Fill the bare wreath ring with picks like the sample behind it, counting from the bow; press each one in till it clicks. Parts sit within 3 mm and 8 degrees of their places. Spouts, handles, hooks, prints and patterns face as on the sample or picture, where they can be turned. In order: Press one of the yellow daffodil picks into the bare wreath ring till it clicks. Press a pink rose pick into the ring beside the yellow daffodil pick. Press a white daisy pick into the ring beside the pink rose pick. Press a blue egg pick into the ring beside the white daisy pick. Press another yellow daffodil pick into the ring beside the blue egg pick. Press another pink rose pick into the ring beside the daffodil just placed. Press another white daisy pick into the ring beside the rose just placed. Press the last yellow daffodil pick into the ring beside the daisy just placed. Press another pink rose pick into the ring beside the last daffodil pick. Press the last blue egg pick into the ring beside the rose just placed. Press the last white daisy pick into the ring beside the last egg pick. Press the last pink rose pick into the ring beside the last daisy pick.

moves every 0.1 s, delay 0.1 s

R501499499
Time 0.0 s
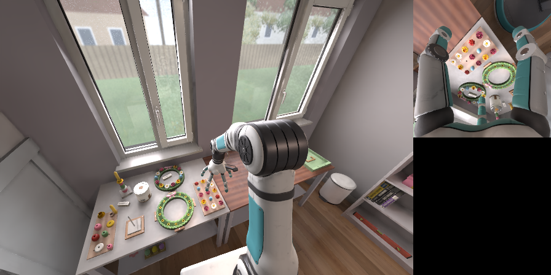C535 R515669382500600500404500474158t500410647i585472647m553573647r447573647l415472647e531544303

R498501506500501500500t500504500i496501500m498497500r502497500l504501500
R493505516500503500500t500507500i493502500m496494500r504494500l507502500
R489509524500505500500t500510500i491503500m494492500r506492500l509503500
R487511528500506500500t500510500i491503500m494492500r506492500l509503500
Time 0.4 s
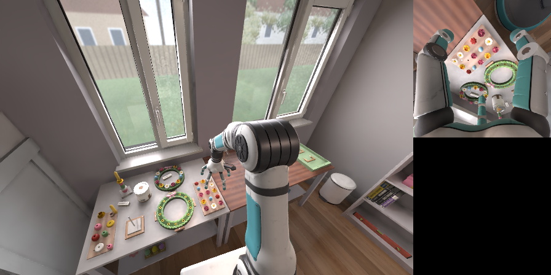C535 R512671388500600500402500478148t500418647i578474647m548566647r452566647l422474647e529548309

R486513530501506500500t500508500i491503500m494492500r506492500l509503500
R486514530501506501500t500506500i490503500m494492500r506492500l510503500
R486515529500506501500t500505500i490504500m494491500r506491500l510504500
R487517528500506500500t500506500i490504500m494491500r506491500l510504500
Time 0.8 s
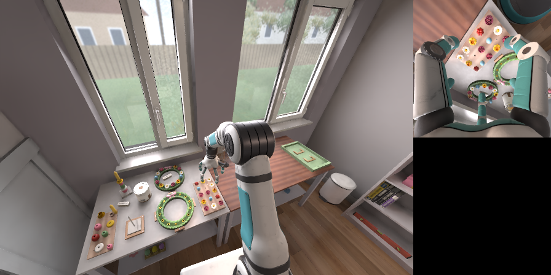C535 R506678402500600499401500487125t500427647i566478647m541556647r459556647l434478647e525556321

R488519526501506500500t500507500i490503500m494491500r506491500l510503500
R489519524501505500500t500507500i489503500m493491500r507491500l511503500
R490519523501505501500t500508500i489503500m493491500r507491500l511503500
R490520521501504501500t500508500i489504500m493491500r507491500l511504500
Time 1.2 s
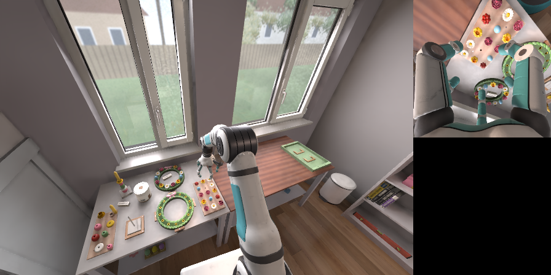C535 R500687413500600500400500495101t500436647i553482647m533545647r467545647l447482647e521566332

R491521518501504500500t500509500i489504500m493491500r507491500l511504500
R493521516500503500500t500508500i489504500m493491500r507491500l511504500
R494520513500503500500t500509500i489503500m493491500r507491500l511503500
R495521512501503500500t500510500i489503500m493490500r507490500l511503500
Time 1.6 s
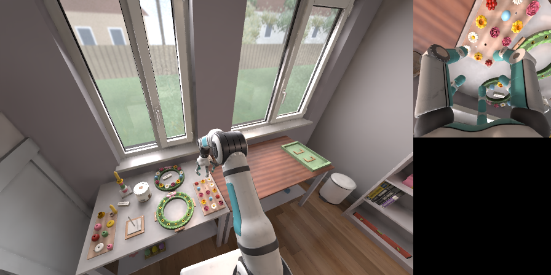C535 R497696420500600499400500501076t500447647i540487647m525534647r475534647l460487647e519576339

R496521510t500511500i489503500m493490500r507490500l511503500
R497520508501502501500t500511499i494502499m497495499r503495499l506502499
R497519506t500511499i494502499m497495499r503495499l506502499
R498519505500501500500t500511500r502497500
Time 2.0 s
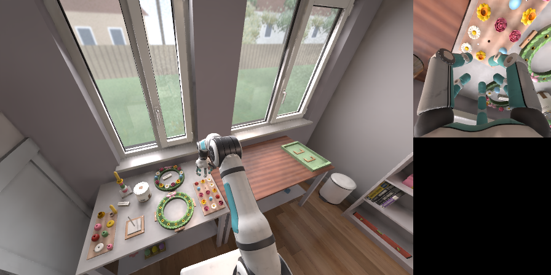C535 R494706425500600500400500504052t500461646i531490647m519526647r481526647l469490647e517584344

R499518503500501500500t500505500i499501500m499499500r501499500l501501500
R500516503t500506498i488504496m493490496r508490496l512504496
R500514502t500502500i499500500m499499500r501499500l501500500
R500513500t500501500i499500500m499500500r500499500l501500500
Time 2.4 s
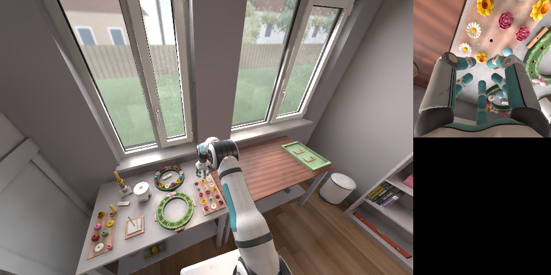C535 R494714426500600500400500505037t500469646i523492645m515520645r486520645l477492645e516590347

R500511500t500508497i492503496m495493496r505493496l508503496
R501509500t500500501i502499501m502502501r498502501l498499501
R501506500t500500501i500500501m500500501r500501500l500500501
R501504499t500498502i507498503m504506503r496506503l493498503
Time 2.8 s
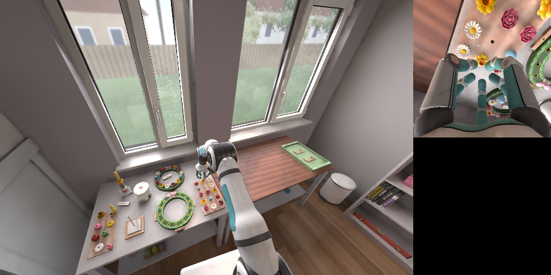C535 R494718426500600500400500505034t500472646i523492645m514519645r486519645l477492645e516593348

hold
R501500499i503499501l497499501
Rr499501500
hold
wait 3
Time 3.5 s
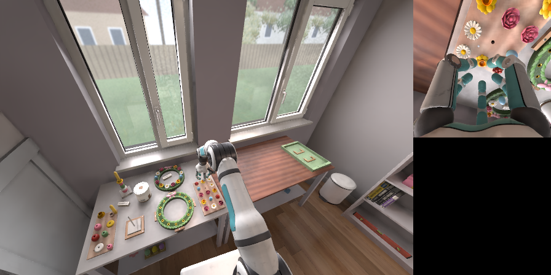C535 R494719426500600500400500505042t500471647i527491647m517524647r483523646l473491647e516594348

R502498499
hold
hold
R500501499
R499510499
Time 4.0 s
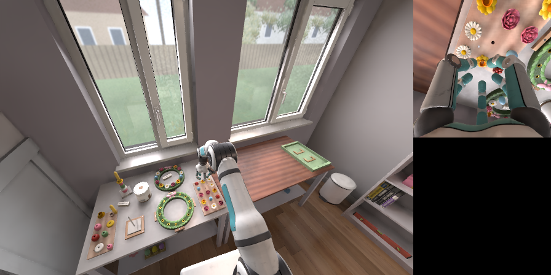C535 R494719426500600500400500505042t500471647i527491647m517524647r483523646l473491647e516593348

R499519500
R500525500
R501525500
R501520499
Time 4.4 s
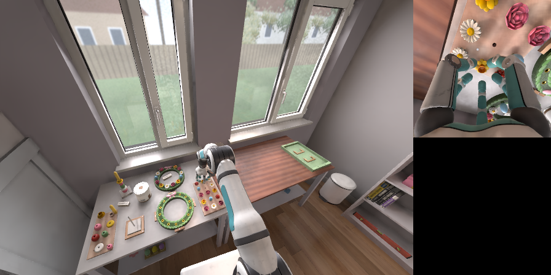C535 R493729426500600500400500505042t500471647i527491647m517524647r483523646l473491647e515601351

R501514499
hold
R501501500
hold
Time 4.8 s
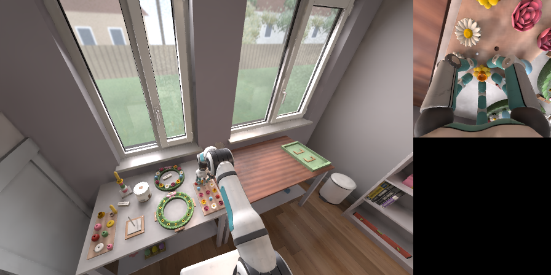C535 R493733427500600500400500504042t500471647i527491647m517523646r483523646l473491647e515604352

hold
R500500499t500502500i498501500m499499500r501499500l502501500
R500501499t500505500i495502500m497497500r503496500l505502500
Rt500505500m497497500
R500500500t500505500i495502500m497497500r503496500l505502500
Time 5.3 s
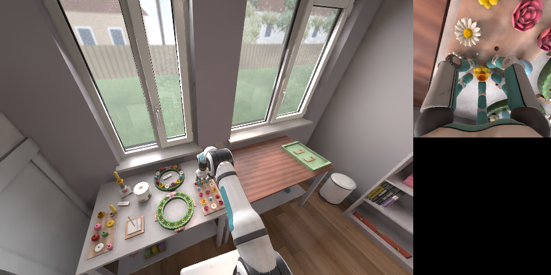C535 R493734426500600500400500504036t500474647i525492647m516520646r484521647l475492647e514605352

Rt500501500i497501500m497497500r500499500l505502500
R501499499t500505497i492502496m495495497r504494496l507502496
R501493499t500514493i481506489m488486490r512484490l519506489
R501485499t500522487i471509480m482477481r518476481l529509480
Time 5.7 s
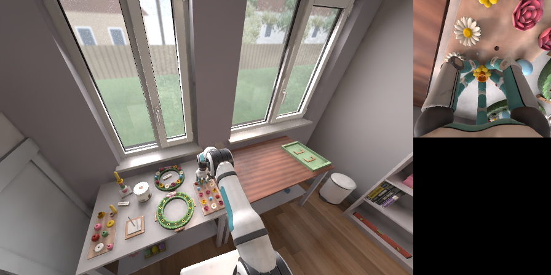C535 R493733426500600500400500504032t500476646i522493647m514519646r486520646l478493647e515604351

R500475499t500522487i470509479m482476480r519475480l530510479
R497469498
R486470490500499500500i471508480m483476481r518475481
R474475482500498500500
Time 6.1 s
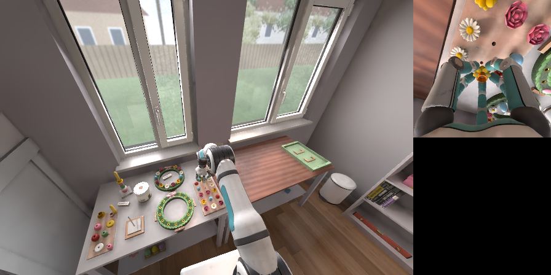C535 R492723426500600500400500504029t500478646i521494646m513518645r486519645l479493646e514595348

R464484476500497500500
R459493473500497500500
R457498472499498500500
R458499472499498500500
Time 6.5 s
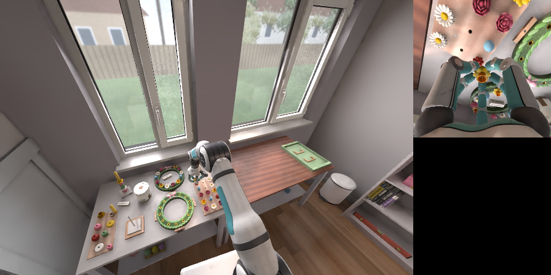C535 R475717415500600500400500500029t500478646i522494646m514518645r486519645l479493646e505589342

R458500472500497500500
R459502473500497501500
R465506477500497501500
R474511482
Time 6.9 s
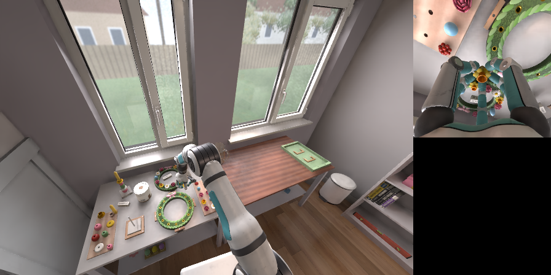C535 R457718404500600500400500496029t500478646i522494646m514518645r486519645l479493646e496589337

R485514489500499500500
R495513496i470507481l529511480
R500508499500499501500
hold
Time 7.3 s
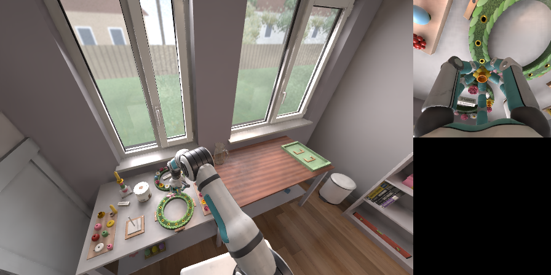C535 R451724400501600500400501495029t500478646i521494646m514518645r486519645l479493646e493592337

hold
hold
R502506499
R503512499
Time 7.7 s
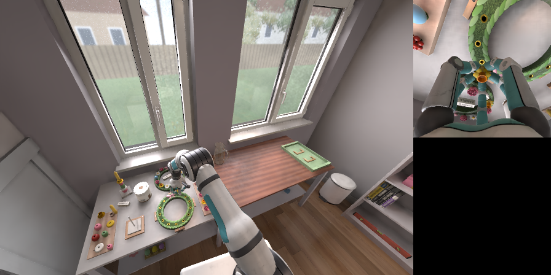C535 R451725400500600500400500494029t500478646i521493646m514518645r487519645l479493646e493593338

R502513499
R501511499
R501512499
R501514499
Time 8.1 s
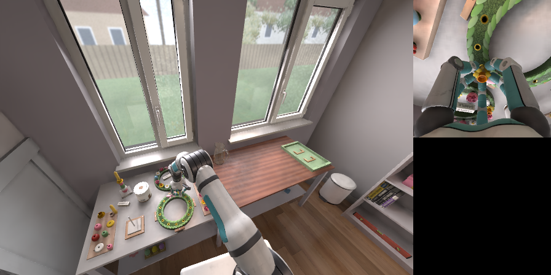C535 R451730400500600500400500494029t500478646i521493646m514518645r487519645l479493646e492596338

R501516499
R501516499
R501517499i470509480l529510480
hold
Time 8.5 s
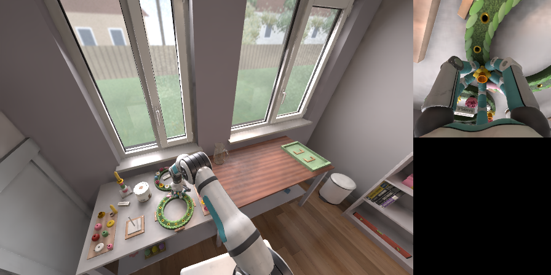C535 R450734401499600501400500494029t500478645i522493646m514517645r487519645l479493645e490600341

hold
R502510499t500511495i484505492m490488493r509487493l516505492
R502504499t500500501i499500500m499500500r500500501l500500501
R502501499t500499500i500500501m500500501
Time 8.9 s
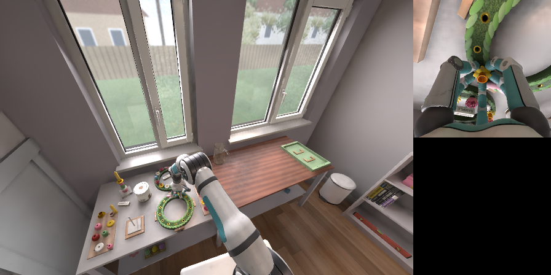C535 R451734401500600500400500494030t500477646i523493646m515518645r487519645l479493646e491599340

R502500498i499500500m500500499r500500499l500500499
R502500498t500500499i500500499m500500499r500500499l500500499
R501499499t500499499i500500499r499501499l499500499
R501498499t500496500i503499500m502502500r498503500l497499500
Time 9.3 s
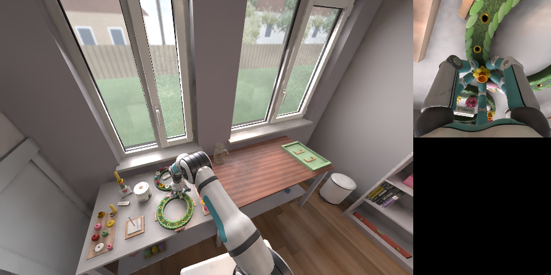C535 R451733400500600500400500494034t500475646i524493646m516519645r486521645l477492646e491599339

R501497499t500496500i503499500m502503500l497499500
R501490499t500498500r499501500
R502483499t500499500i502499500r499501500l497499500
R503474499500501500500t500499501m500502501r499501501
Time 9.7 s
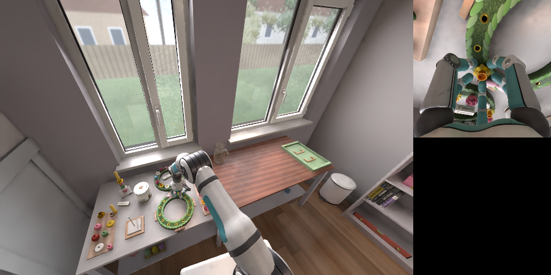C535 R451730400500600500400500494040t500471646i527492646m518522645r484523645l474491646e492596338

R508468499500503500500i502499501m500502501r498501501l498500501
R523469498500508500500t500499501m500502501
R539477496500513500500t500499500r499501500
R549487496500515500500
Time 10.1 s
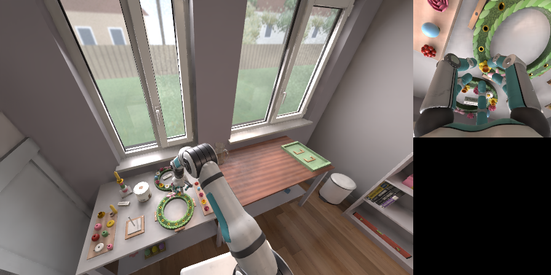C535 R461718399500600501400500506043t500470647i529491647m518524646r482524646l472491647e499583336

R552494496499515500500
R552500496499515500500
R550505495500515500500
R540515496500513499500
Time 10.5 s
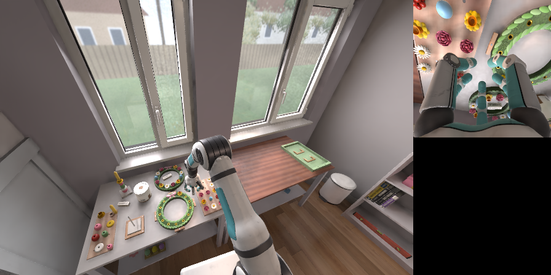C535 R483718397499600500404499529044t500470646i529491647m518524646r482524646l472491647e509577337

R529523497500511499500
R515526498500507500500
R505524499500502500500
R501519499
